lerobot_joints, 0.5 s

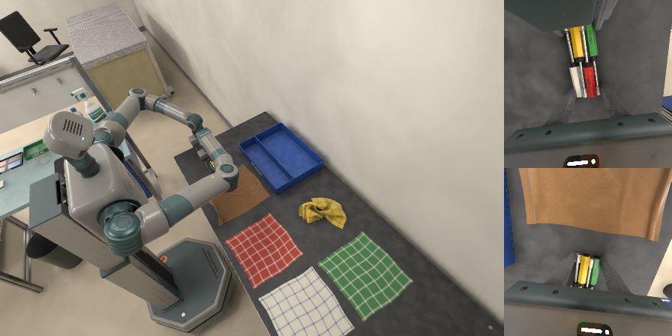R joints 71 -12 -93 77 71 -86 -1, 497 216 15, 0 0 -100, -100 0 0, 63. L joints 75 62 -99 115 74 -73 -34, 498 355 14, 0 0 -100, -100 0 0, 63. Torso joints 751. Base. Camera 322 -797 1150, 23 60 -77, 85 -50 -13
{"right_j1.pos": 70.8, "right_j2.pos": -11.7, "right_j3.pos": -93.5, "right_j4.pos": 76.5, "right_j5.pos": 71.4, "right_j6.pos": -86.2, "right_j7.pos": -0.8, "right_grip.pos": 49, "left_j1.pos": 74.6, "left_j2.pos": 61.9, "left_j3.pos": -98.5, "left_j4.pos": 115.1, "left_j5.pos": 73.5, "left_j6.pos": -73.3, "left_j7.pos": -33.7, "left_grip.pos": 49, "t1.pos": 750.7, "forward.pos": 0.0, "left.pos": 0.0, "turn_left.pos": 0.0}

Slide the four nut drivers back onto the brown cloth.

{"right_j1.pos": 70.8, "right_j2.pos": -11.8, "right_j3.pos": -93.5, "right_j4.pos": 76.5, "right_j5.pos": 71.3, "right_j6.pos": -86.1, "right_j7.pos": -0.8, "right_grip.pos": 44, "left_j1.pos": 74.7, "left_j2.pos": 62.0, "left_j3.pos": -98.4, "left_j4.pos": 115.1, "left_j5.pos": 73.7, "left_j6.pos": -73.2, "left_j7.pos": -34.0, "left_grip.pos": 45, "t1.pos": 750.7, "forward.pos": 0.0, "left.pos": 0.0, "turn_left.pos": 0.0}
